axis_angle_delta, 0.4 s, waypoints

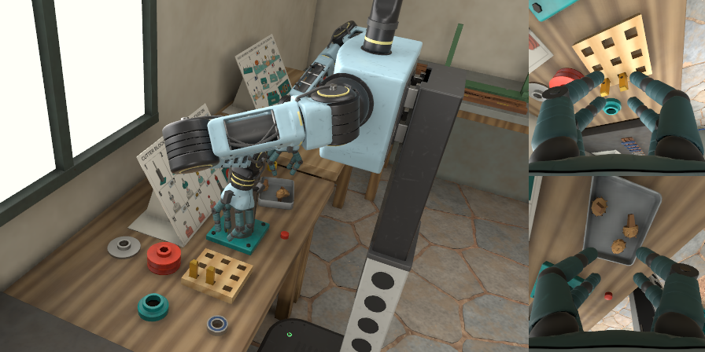R 295 -246 131, 0 0 -100, -81 -59 0, 44, tips 19 -30 131, 19 30 131, -19 30 131, -19 -30 131. L 296 159 156, 8 19 -98, -92 38 0, 29, tips 19 23 131, 19 -23 131, -19 -22 131, -19 22 131. Base. Camera -81 1073 954, 27 -80 -53, -92 -37 11

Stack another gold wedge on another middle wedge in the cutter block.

right position: 0.0 0.0 0.0; rotation: -0.96 0.23 -0.15 0.1; gripper: 4.4; thumb: 0.0 0.0 0.0; index: 0.0 0.0 0.0; middle: 0.0 0.0 0.0; ring: 0.0 0.0 0.0
left position: 1.2 5.1 -7.2; rotation: 0.00 -0.01 1.00 21.8; index: 0.0 0.0 0.0; middle: 0.0 0.0 0.0; ring: 0.0 -0.1 0.0
base: 0.0 0.0 0.0
